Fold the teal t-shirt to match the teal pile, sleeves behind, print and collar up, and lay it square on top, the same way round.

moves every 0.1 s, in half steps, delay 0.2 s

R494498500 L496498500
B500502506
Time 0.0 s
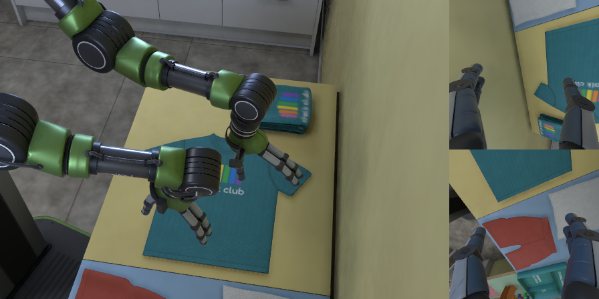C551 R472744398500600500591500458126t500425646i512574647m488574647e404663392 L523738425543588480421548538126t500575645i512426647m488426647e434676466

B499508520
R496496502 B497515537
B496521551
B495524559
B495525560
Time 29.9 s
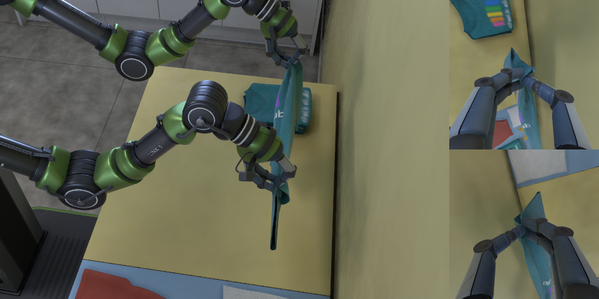C551 R525716404534594494411534529000t500494641i512507644m488507644e423724412 L540716498534594494586467462000t500506642i512492644m488492644e440726513

R488520500 L488518502
R482522501 L482520503
R478522501 L478520503
R476522503 L476522503
R476522503 L476520503
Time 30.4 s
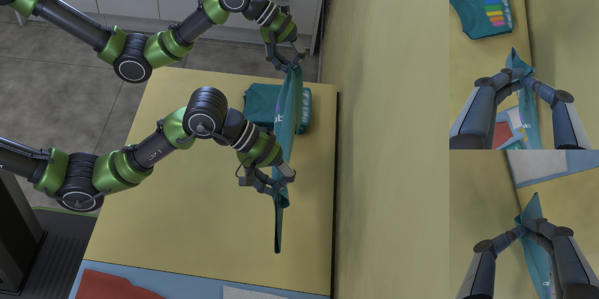C551 R524720404534594494411534529000t500494641i512507644m488507644e421726411 L539720498534594494586466462000t500506642i512492644m488492644e438727513

R476520503 L476522503
R474520503 L474520503
R472520503 L472520503
R472520503 L472518505
R470520503500502498500 L470520505
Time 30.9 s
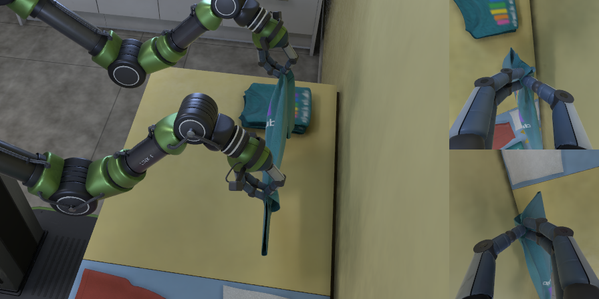C551 R520725405534594494411535529000t500494641i512507644m488507644e417731412 L535725498534594494586466462000t500506642i512492644m488492644e434732514

R470520505 L470520505500500498500
R470522505 L470522505
R470522505 L470522505
R468524503 L468524503
R468524503 L468522503
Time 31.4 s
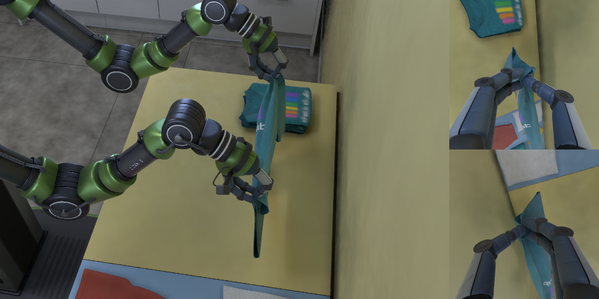C551 R514729406535593494411535530000t500494641i512507644m488507644e412737412 L529729499535594494586466462000t500506642i512492644m488492644e428738514

R468524503 L468524503
R468526505500500498500 L468524505500500498500
R468526505 L468526505
R466528505 L466528505
R466528505498500498500 L466528505
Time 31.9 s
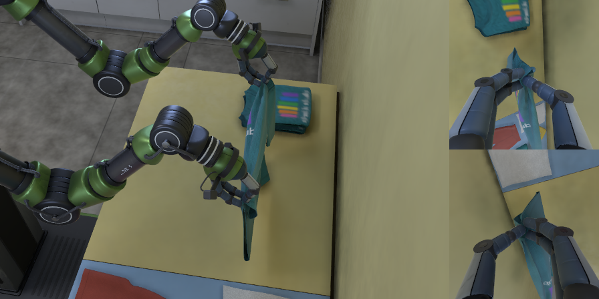C551 R508735407536593494411536530000t500494641i512507644m488507644e405742413 L523735500536593494585465462000t500506642i512492644m488492644e422743515

R466528505 L466530505500500498500
R464530505 L466528505
R464530505 L464528505
R464530505500500498500 L464530505
R464532505 L462530507
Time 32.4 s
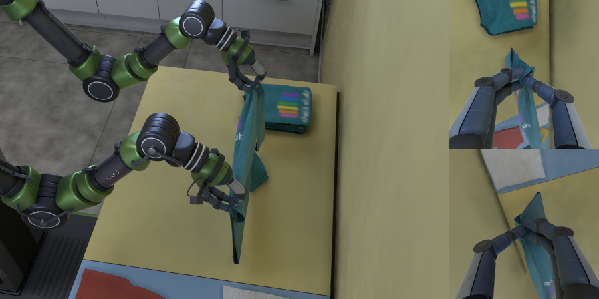C551 R501741408537593493412537529000t500494641i512507644m488507644e397748413 L516741501537593494585464462000t500506642i512492644m488492644e414748516

R462532505 L462530507500500498500
R462532505 L462532505
R462532505 L462534505
R462534505500500498500 L462534505
R460534506 L462534507498500498500
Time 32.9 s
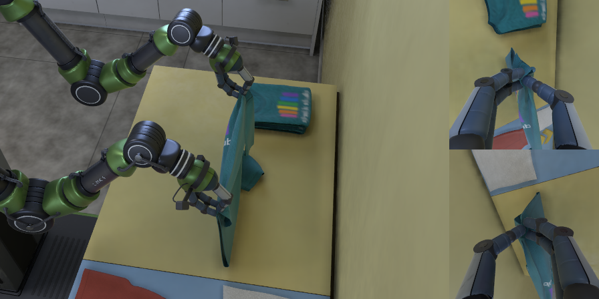C551 R494748409538592493412538529000t500494641i512507644m488507644e388753413 L509748503538593494585463462000t500506642i512492644m488492644e404753517

R460536506 L460534506
R460534506 L458534506
R460536506 L458536506
R458538506 L458536506
R460536504 L460536504
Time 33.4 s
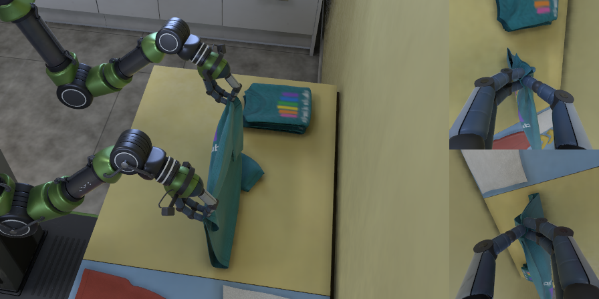C551 R485756411538592493413539529000t500494641i512507644m488507644e375757413 L500756504538592493584462462000t500506642i512492644m488493644e391758518

R470526503 L472526503
hold
hold
hold
hold
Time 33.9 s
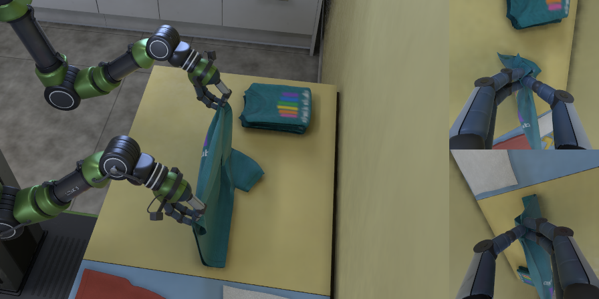C551 R480761411538592493413539529000t500494641i512507644m488507644e368759412 L495761504538592494584462462000t500506642i512492644m488493644e384760518

R498498500500500498500 L496498500
hold
hold
hold
hold
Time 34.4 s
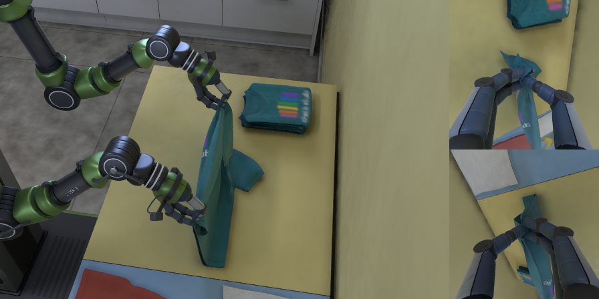C551 R480761411539592494413539529000t500494641i512507644m488507644e368759412 L495761505538592494584462462000t500506642i512492644m488493644e384760518

L498498500500500498500
hold
L498498500
hold
hold
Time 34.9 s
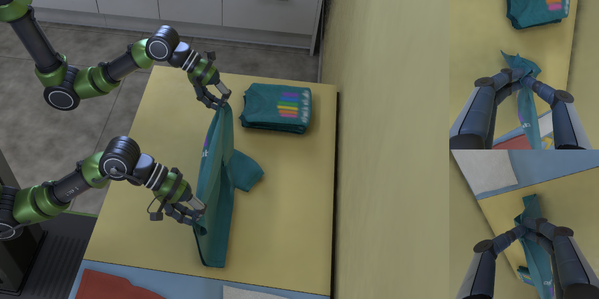C551 R480761411539592494413539529000t500494641i512507644m488507644e368759412 L495761505539592494584462462000t500506642i512492644m488493644e383760518

hold
R496500500 L496500502
R484510501 L486508503
R470520503500498502500 L474518507
R462526505 L464526507
R460530506 L460530506
R460530506 L460530506
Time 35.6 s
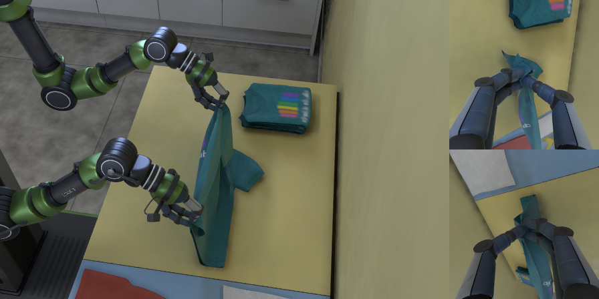C551 R478763412539592494412539529000t500494641i512507644m488507644e366760412 L493763505539592494584462462000t500506642i512492644m488493644e381760519

R462532507 L462532507502500500500
R462532507 L464532507
R464530505 L464530507
R462530505 L464530507
R464530505 L462530505
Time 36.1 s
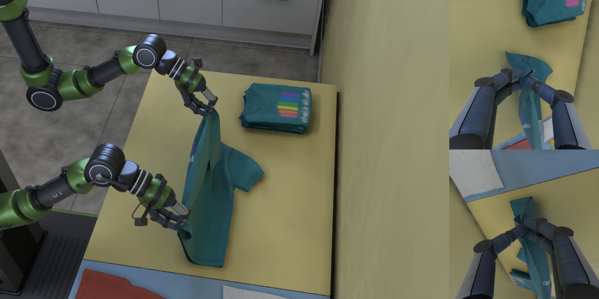C551 R470770413538592494412538529000t500494641i512507644m488507644e356761411 L485770507539592494584462462000t500506642i512492644m488493644e371761519

R464530505 L464530505
R466530505 L466530505
R466530505 L466530505
R468530505 L468530507
R466530505 L468528507
